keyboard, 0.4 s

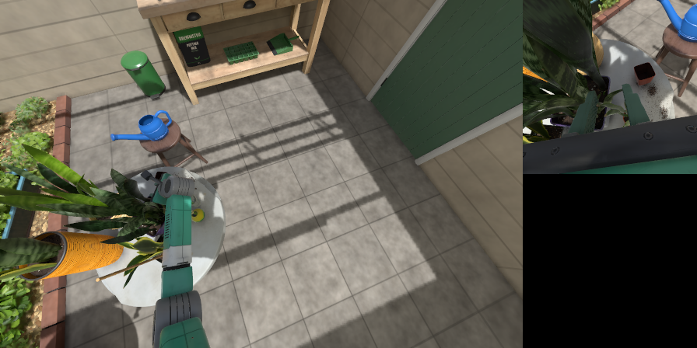R -436 694 199, -75 64 15, 20 0 98, 36. Camera 1527, 0 93 36, 100 0 0

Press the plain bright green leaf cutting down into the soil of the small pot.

> d5 r1 w7
